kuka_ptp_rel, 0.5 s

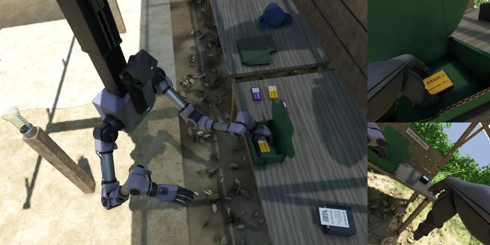R joints 25 40 135 51 -82 14, 520 -284 175, 39 18 -91, 82 38 42, 96, tips 15 -12 123, 26 105 124, 5 106 125, -16 106 122, -40 102 103. L joints 48 -6 68 -19 -77 43, 728 251 21, 19 -18 -97, -79 -61 -4, 48, tips 15 -13 125, 23 -76 126, 5 -76 126, -13 -75 122, -34 -75 109. Torso joints 261. Base. Camera 866 -570 1346, -38 45 -81, 85 52 -11

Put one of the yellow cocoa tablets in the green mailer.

R: PTP_REL {A1 -0.02, A2 0.08, A3 0.01, A4 0.04, A5 0.05, A6 0.03}
L: GRIP(64.5)
L: SET_thumb({thumb_x 0.0, thumb_y 12.0, thumb_z 0.1})
L: SET_index({index_x 1.2, index_y -11.8, index_z 0.0})
L: SET_middle({middle_x 0.0, middle_y -11.1, middle_z 0.3})
L: SET_ring({ring_x -1.1, ring_y -12.6, ring_z 0.1})
L: SET_little({little_x -2.3, little_y -11.5, little_z 0.0})
